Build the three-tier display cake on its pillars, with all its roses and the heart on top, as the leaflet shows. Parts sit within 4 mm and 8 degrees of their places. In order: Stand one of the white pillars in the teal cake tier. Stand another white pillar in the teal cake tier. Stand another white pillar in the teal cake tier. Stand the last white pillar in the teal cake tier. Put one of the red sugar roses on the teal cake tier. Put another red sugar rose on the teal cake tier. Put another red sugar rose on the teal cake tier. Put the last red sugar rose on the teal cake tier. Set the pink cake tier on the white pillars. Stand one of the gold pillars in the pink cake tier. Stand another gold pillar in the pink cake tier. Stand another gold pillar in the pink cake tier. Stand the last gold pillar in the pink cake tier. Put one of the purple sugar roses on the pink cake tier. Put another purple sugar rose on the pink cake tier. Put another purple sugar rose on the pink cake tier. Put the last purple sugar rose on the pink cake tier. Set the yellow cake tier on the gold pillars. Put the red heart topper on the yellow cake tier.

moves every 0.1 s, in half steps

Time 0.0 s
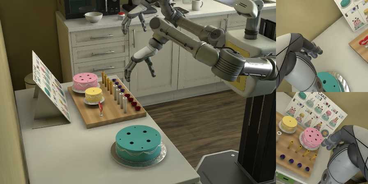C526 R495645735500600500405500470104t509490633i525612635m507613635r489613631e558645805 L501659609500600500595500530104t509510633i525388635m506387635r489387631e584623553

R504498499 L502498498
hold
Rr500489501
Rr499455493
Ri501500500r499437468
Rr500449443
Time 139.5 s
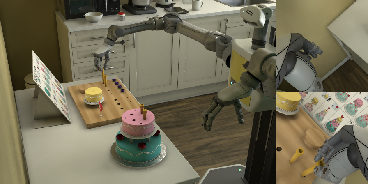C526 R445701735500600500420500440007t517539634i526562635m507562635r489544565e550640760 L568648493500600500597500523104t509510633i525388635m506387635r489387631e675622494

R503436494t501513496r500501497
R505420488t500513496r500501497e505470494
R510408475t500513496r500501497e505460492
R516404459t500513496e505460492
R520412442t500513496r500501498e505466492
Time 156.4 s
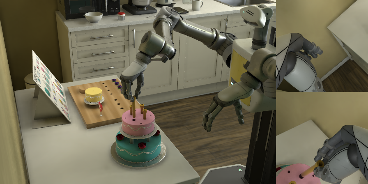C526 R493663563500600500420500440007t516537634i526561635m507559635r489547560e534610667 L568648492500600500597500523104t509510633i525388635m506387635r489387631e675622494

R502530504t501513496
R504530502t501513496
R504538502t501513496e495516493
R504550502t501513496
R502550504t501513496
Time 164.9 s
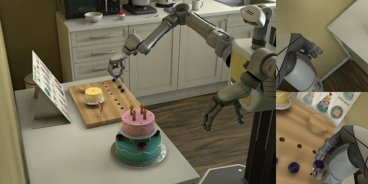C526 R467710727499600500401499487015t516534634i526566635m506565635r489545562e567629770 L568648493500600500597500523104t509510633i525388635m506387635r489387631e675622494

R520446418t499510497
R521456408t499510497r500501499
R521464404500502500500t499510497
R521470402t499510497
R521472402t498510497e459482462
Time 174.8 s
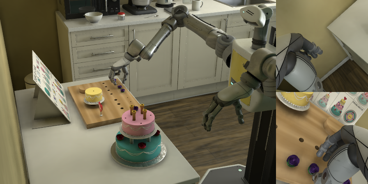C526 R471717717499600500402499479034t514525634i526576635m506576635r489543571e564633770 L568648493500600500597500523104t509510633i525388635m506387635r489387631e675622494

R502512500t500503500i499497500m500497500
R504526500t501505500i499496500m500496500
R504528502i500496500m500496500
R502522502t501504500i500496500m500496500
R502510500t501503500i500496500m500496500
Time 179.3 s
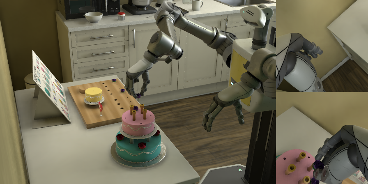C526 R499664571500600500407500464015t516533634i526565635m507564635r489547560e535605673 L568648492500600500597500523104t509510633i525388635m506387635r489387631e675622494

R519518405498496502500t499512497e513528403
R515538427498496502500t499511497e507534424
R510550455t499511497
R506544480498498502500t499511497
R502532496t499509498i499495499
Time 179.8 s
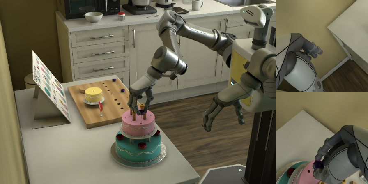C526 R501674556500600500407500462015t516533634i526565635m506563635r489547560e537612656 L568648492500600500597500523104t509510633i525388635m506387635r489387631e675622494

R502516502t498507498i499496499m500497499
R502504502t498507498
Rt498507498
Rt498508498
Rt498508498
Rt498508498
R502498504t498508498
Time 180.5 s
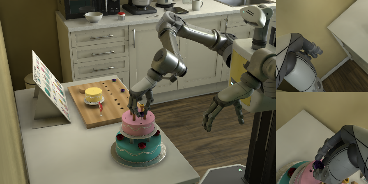C526 R501676556500600500407499462015t516533634i525565635m506564635r489547560e536614656 L568648492500600500597500523104t509510633i525388635m506387635r489387631e675622494

R501496506t498508498
Rt498508498
Rt498508498
Rt498508498
Rt498508498
R500504502t497508498
R498514502t497508498
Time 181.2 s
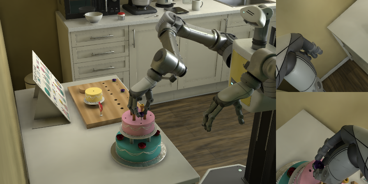C526 R501676557500600500407499462015t516532634i525565635m506564635r489547560e536614657 L568648492500600500597500523104t509510633i525388635m506387635r489387631e675622494

R498518502t497508498
R500518502t497508498
R502516502500500500500t497508498
R504518502t497508498
R502518502t497508498
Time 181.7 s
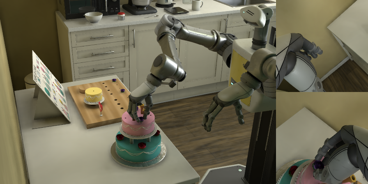C526 R501682556500600500408500462015t516532634i525565635m506564635r489547560e535617656 L568648492500600500597500523104t509510633i525388635m506387635r489387631e675622494

R502516504t497508498
R502512504t497508498
Rt497508498
Rt497508498
Rt497508498
Rt497508498
Rt498504499i500498499m500498499
R502500502t500501500i500500501m500499500
Rt500499500i500501500m500501500
hold
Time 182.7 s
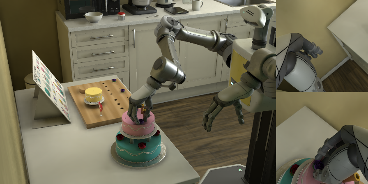C526 R501685556500600500407500462018t515531634i526566636m506564635r489547560e534618656 L568648492500600500597500523104t509510633i525388635m506387635r489387631e675622494

Rt500499500i500501500m500502500
Rt500499500i500502500
Rt499495500i500506500m500506500
Rt499493500i500509500m500510500r500498505
R502488504t499495500r500497507e507490493
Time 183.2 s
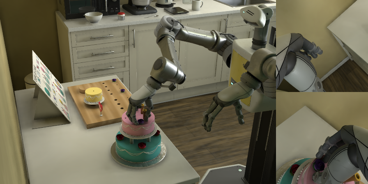C526 R501685556500600500407500462029t514526634i526572636m506571635r489546561e534619656 L568648492500600500597500523104t509510633i525388635m506387635r489387631e675622494

R502472504t500499500r500497507e509484495
R502452504r500499506
R499436506
R496428526500498500500
R493428554r500500501
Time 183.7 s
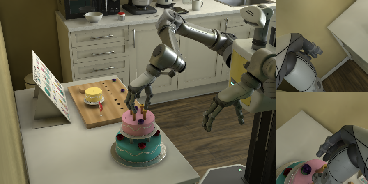C526 R500670560500600500408499461035t514525634i526576636m506576635r489543571e536612659 L568649492500600500597500523104t509510633i525388635m506387635r489387631e675622494

R486448579500496500500e493466570
R481480597e486480583
R478508604502498498500e481498593
R478522604502498498500e481508593
R480528603e485512593
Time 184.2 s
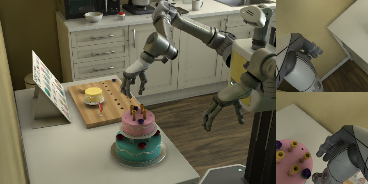C526 R495668583500600500409500459035t514525634i526576636m506576635r489543571e532607683 L568648493500600500597500523104t509510633i525388635m506387635r489387631e675622494

R480528603500498500500e489514593
R480528605500496500500e495516594
R480528607
R480526605500498498500
R478526602500496498500
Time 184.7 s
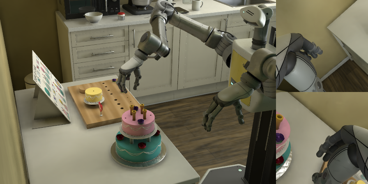C526 R489676611499600500410499457035t514525634i526576636m506576635r489543571e532612710 L568648493500600500597500523104t509510633i525388635m506387635r489387631e675622494

R480528603e514520584
R480528603502498500500e520516580
R480528603502498500500e523520579
R480526603500498500500e527522577
R480528605500498498500e531522575
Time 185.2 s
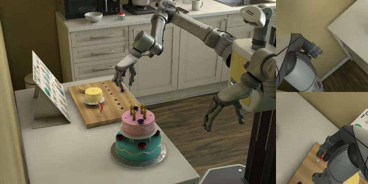C526 R483684639499600500411500454035t514525634i526576636m506576635r489543571e538617734 L568648492499600500597500523104t509510633i525388635m506387635r489387631e675622494

R480528603500496498500e534520570
R478526602e534520566
R478526602500498500500e536518562
R480526603e539514556
R480528605500498500500
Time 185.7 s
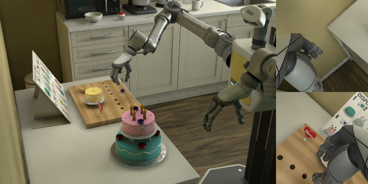C526 R477691667500600500412500452035t514525634i526576636m506576635r489543571e548622752 L568648493500600500597500523104t509510633i525388635m506387635r489387631e675622494

R480528603500496500500
R480528603
R478526602502498500500
R480526603502498500500
R480528603500498500500e528506525
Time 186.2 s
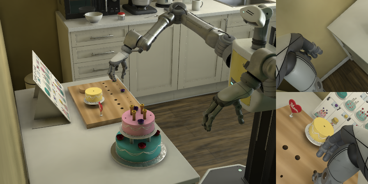C526 R470700697500600500414500449035t514525634i526576636m506576635r489543571e558626763 L568648493500600500597500523104t509510633i525388635m506387635r489387631e675622494

R480526603500498500500e522502518
R480526601
R480526603500498502500
R480528603
R478528600502498500500
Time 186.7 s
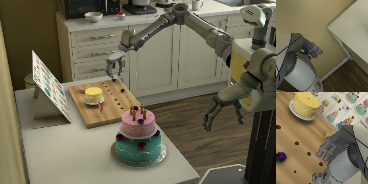C526 R465708725500600499415500448035t514525634i526576636m506576635r489543571e564629768 L568648493500600500597500523104t509510633i525388635m506387635r489387631e675622494

R481530595
R484530579502498500500
R491526557
R495522536e488510495
R498516518e489502493
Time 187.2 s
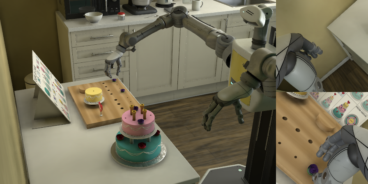C526 R461716742500600500415500447035t514525634i526576636m506576635r489543571e562634769 L568648493500600500597500523104t509510633i525388635m506387635r489387631e675622494

Re492502495
R502500500500498500500
hold
hold
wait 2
R502498498
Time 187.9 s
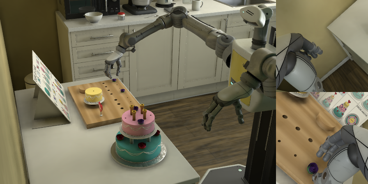C526 R461716742500600500416500446035t514525634i526576636m506576635r489543571e562634769 L568648493500600500597500523104t509510633i525388635m506387635r489387631e675622494

R502498496
R502498496
hold
hold
hold
R502512500t501504500i500495500m500497500
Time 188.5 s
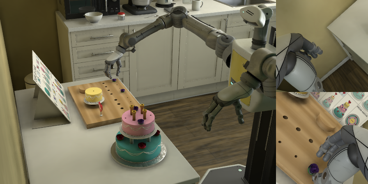C526 R461717741500600500416500446034t514525634i526576636m506576635r489543571e562634769 L568648493500600500597500523104t509510633i525388635m506387635r489387631e675622494

R504526502500502502500t501506500i500494500m500495500
R504528502i500494500
R502522500t501505500i500494500m500495500
R502512500t501504500i500494500m500495500
Rt500499500i500494500m500495500
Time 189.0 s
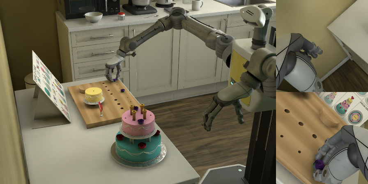C526 R461723741499600500415500447020t515531635i526567636m506568636r489543571e561636768 L568648493500600500597500523104t509510633i525388635m506387635r489387631e675622494

Ri500499499m500495500
Rt501506498i499497498m500499499
Rt501513497i499496498m500499498r500500498
Rt502515497i499494499m500497498r500500497
Rt501510498m500497499r500500497
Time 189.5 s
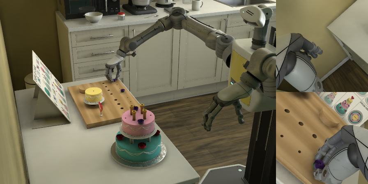C526 R461723741499600500415500447017t516533634i526566636m506567635r489543569e561636768 L568648493500600500597500523104t509510633i525388635m506387635r489387631e675622494

R502496500t500509498m500496499r500500497
R502484500t500508498i499493498r500500497
R502468500t500509498r500500497
R502458500500498500500t500509498r500501497
R502454496500496500500t500509497r500501497
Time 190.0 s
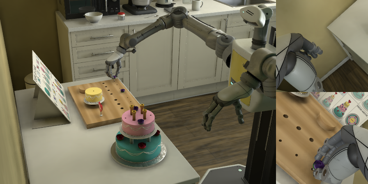C526 R461716741499600500416500446016t516534634i526565636m507566635r489544564e562634769 L568648493500600500597500523104t509510633i525388635m506387635r489387631e675622494

R504444476500490500500t500510497m500496498r500501497
R508436455500486500500t500510497
R511438431500484500500t500509498i498493498r500501498e495476489
R512444413500482500500t500510498e487476485
R515454401500484498500t500510498r500502499e484482482
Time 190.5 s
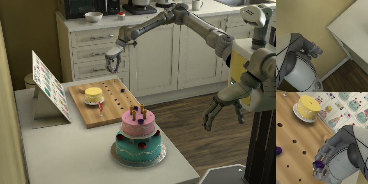C526 R463701724499600500424500435015t516534634i526565636m507566634r489546561e563629768 L568648493500600500597500523104t509510633i525388635m506387635r489387631e675622494

R516462399500486498500t500510497i499494498e480484480
R516468395498486500500t500511497e476488478
R516470395498488500500t500511497i499493498e472486473
R516472395500486500500t500511497e469488469
R516474393500484500500t500511497e465488465
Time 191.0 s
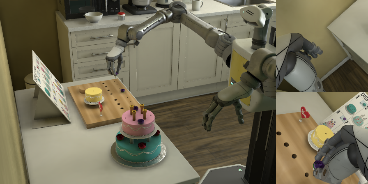C526 R467693696500600501433500426015t516534634i526565636m507566634r489547560e557625762 L568648493500600500597500523104t509510633i525388635m506387635r489387631e675622494

R516476395498482500500t500511497e463490462
R516474395498482500500t500511497e462490458
R516474395498482500500t500511497e460490454
R516474395500482500500t500511497e459488448
R516474397500482500500t500511497e459490446
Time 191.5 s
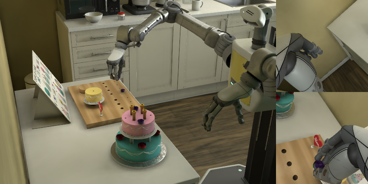C526 R471686666500600501447501415015t516534634i526565636m507566634r489547560e547621750 L568648493500600500597500523104t509510633i525388635m506387635r489387631e675622494

R516474395498482500500t500511497e459492442
R516474397498482500500t500511497e460494438
R516474397500482502500t499511497e462490432
R516474397500482502500t499511497e463492428
R516474397498482500500t499511497e463496424
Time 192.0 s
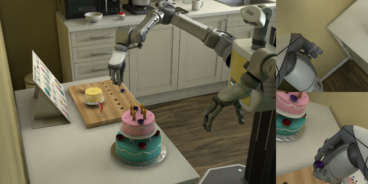C526 R475680637500600501462501407015t516534634i526565636m507566634r489547560e537618733 L568648492500600500597500523104t509510633i525388635m506387635r489387631e675622494

R516474397498482500500t499511497e465500422
R516474397500482500500t499511497e470500419
R516474397498482500500t499511497e472500413
R516474397498482502500t499511497e476502411
R516476397500484502500t499511497e479504406
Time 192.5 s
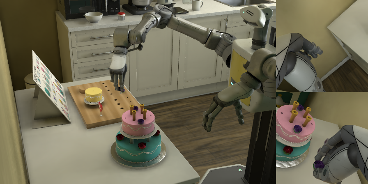C526 R479673608500600501479500402015t516534634i526565636m507566634r489547560e529618711 L568648492500600500597500523104t509510633i525388635m506387635r489387631e675622494

R516476397500486500500t499511497e483506402
R516478397498488500500t499511497e489506401
R516482395498488502500t499511497e494510397
R516490397498486502500t499511497e496518391
R516498399498484502500t499511497e502526390
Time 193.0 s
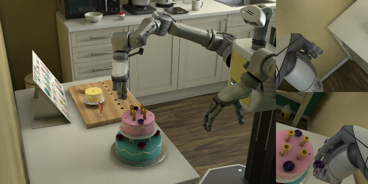C526 R482669582500600500490500401015t516534634i526565636m507566634r489547560e527619683 L568648492500600500597500523104t509510633i525388635m506387635r489387631e675621494

R514514415500482502500t499511497e506536400
R512528437500482500500t499511496e506540418
R507530467498488500500t499511496
R503524488498492502500t498511497
R502512500t498511497
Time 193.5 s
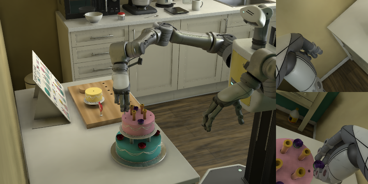C526 R484676567500600500504500400015t516534634i526565636m507566634r489547560e528627666 L568648493500600500597500523104t509510633i525388635m506387635r489387631e675621494

Rt498511497
Rt498511497m500497499
R502498502t498511497
R502500504t498511497
R504510504t498511497
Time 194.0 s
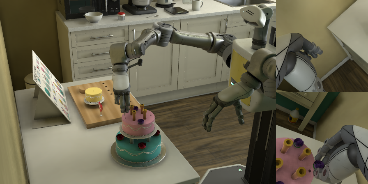C526 R484676566500600500504500400015t516534634i526565636m507566635r489547560e527628666 L568648492500600500597500523104t509510633i525388635m506387635r489387631e676621494

R506520505t498511497
R506524505t498511497
R504522504t498511497
R502522504t498510497
R502520504t498510497
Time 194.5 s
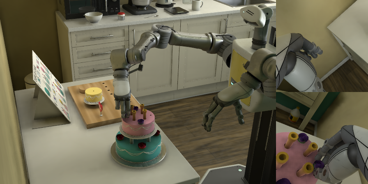C526 R485683567500600500504500400015t516534634i526565636m507566635r489547560e526631668 L568648492500600500597500523104t509510633i525388635m506387635r489387631e675621494

R502512504t498511497
Rt498511497
Rt498510497
Rt498510497
Rt498510497
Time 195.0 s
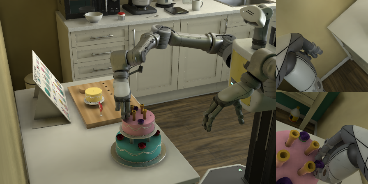C526 R485684567500600500504500400015t516534634i526565636m507566635r489547560e526632668 L568648492500600500597500523104t509510633i525388635m506387635r489387631e676621494

Rt497510497
Rt497510497
R503498506t497510497
Rt497510497
R502500504t497510497
Rt497510497
